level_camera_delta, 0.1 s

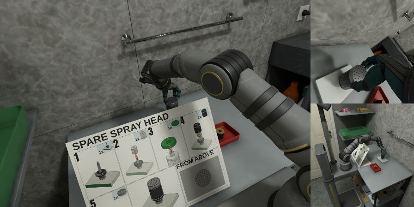R 26 448 691, 0 100 0, 71 0 70, 46, tips 14 10 105, 19 69 106, 4 69 106. Base. Camera 575, -6 55 83, 99 10 0

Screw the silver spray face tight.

R501499500500498500487t500499500i500501500m500501500 B500500500
